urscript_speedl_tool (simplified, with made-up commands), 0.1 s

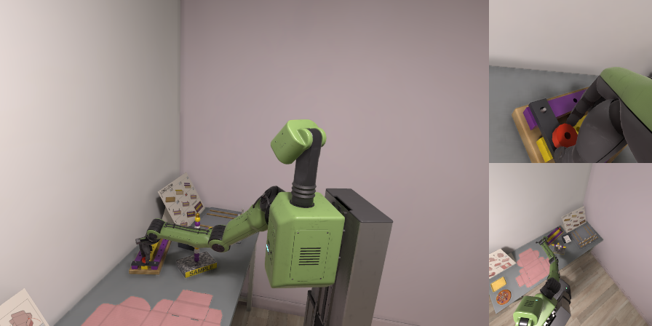R -415 821 1220, -1 100 0, -62 0 78, 17, tips 14 24 124, 15 69 125, 6 43 74, -10 40 66. Base. Camera 895, 2 26 96, 100 -6 0

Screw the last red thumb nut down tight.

speedl(in_tool([0.000, 0.000, 0.000, 0.00, 0.00, 0.00]), a=5)
rq_move(253)
set_thumb([0.009, 0.071, -0.010])
set_index([0.010, -0.035, -0.017])
set_middle([0.000, 0.000, 0.000])
set_ring([0.000, 0.002, -0.012])
set_base([0.000, 0.000, 0.00])
